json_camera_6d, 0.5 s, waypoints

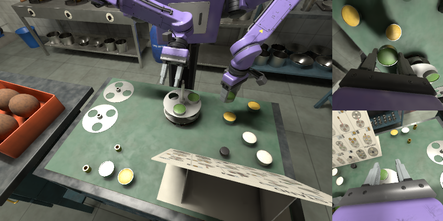R 12 -104 575, -22 97 9, -94 -24 25, 44. L 268 -64 662, 5 63 78, -83 46 -32, 55. Camera 613, -5 -63 -78
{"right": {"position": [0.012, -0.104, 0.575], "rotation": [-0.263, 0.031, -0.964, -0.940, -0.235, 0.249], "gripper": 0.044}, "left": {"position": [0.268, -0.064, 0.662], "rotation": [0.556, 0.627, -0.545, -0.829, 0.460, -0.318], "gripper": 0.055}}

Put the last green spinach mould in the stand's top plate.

{"right": {"position": [-0.120, -0.008, 0.562], "rotation": [-0.234, 0.203, -0.951, -0.964, -0.175, 0.199], "gripper": 0.044}, "left": {"position": [0.124, -0.135, 0.684], "rotation": [0.557, 0.630, -0.541, -0.829, 0.461, -0.316], "gripper": 0.045}}
